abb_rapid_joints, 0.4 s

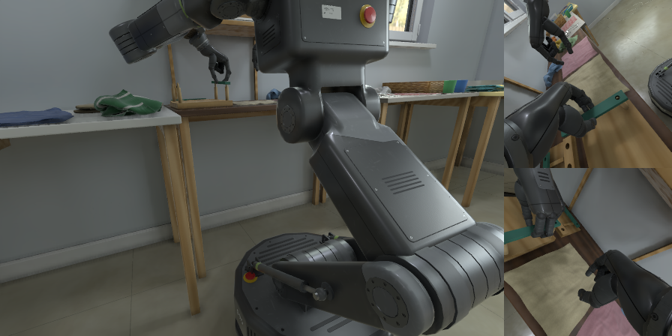R joints 108 40 -86 115 -111 74 -123, 502 -76 933, 0 0 -100, 93 37 0, 18, tips 15 24 124, 15 70 126, 7 44 74, -10 41 66, -21 39 59. L joints 81 40 -59 94 100 -80 -38, 504 113 883, 0 0 -100, -3 100 0, 17, tips 15 -31 124, 23 -62 125, 7 -62 125, -10 -43 56, -22 -42 51. Torso joints 184. Base. Camera -510 427 848, 87 -38 -32, -41 -91 -3
T_ROB_R: MoveAbsJ [107.5,39.7,-85.9,115.4,-111.0,74.3,-122.6], vmax, fine, tool0;
T_ROB_R: g_MoveTo 17.8;
T_ROB_R: Set_thumb [15.1,24.1,124.2];
T_ROB_R: Set_index [15.1,70.0,125.7];
T_ROB_R: Set_middle [6.6,43.6,73.9];
T_ROB_R: Set_ring [-9.7,40.5,65.6];
T_ROB_R: Set_little [-21.0,39.4,59.2];
T_ROB_L: MoveAbsJ [80.9,39.8,-59.0,94.4,99.6,-80.1,-38.1], vmax, fine, tool0;
T_ROB_L: g_MoveTo 16.8;
T_ROB_L: Set_thumb [15.0,-30.6,123.9];
T_ROB_L: Set_index [23.3,-62.4,125.3];
T_ROB_L: Set_middle [6.8,-62.2,125.0];
T_ROB_L: Set_ring [-10.4,-42.8,56.1];
T_ROB_L: Set_little [-22.0,-41.6,50.7];
Set_torso [184.2];
Set_base [0.0,0.0,0.0];

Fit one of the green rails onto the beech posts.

T_ROB_R: g_MoveTo 17.5;
T_ROB_R: Set_thumb [15.3,24.1,124.2];
T_ROB_R: Set_index [15.8,69.5,125.4];
T_ROB_R: Set_middle [6.6,43.5,73.6];
T_ROB_R: Set_little [-20.8,39.4,59.3];
T_ROB_L: MoveAbsJ [81.1,39.6,-58.9,94.5,99.6,-80.3,-37.7], vmax, fine, tool0;
T_ROB_L: g_MoveTo 2.1;
T_ROB_L: Set_thumb [16.3,-48.6,117.9];
T_ROB_L: Set_index [22.6,-52.1,121.5];
T_ROB_L: Set_middle [6.0,-52.8,121.0];
T_ROB_L: Set_ring [-10.6,-43.0,56.0];
T_ROB_L: Set_little [-21.6,-41.6,50.7];
Set_base [0.0,0.1,0.0];
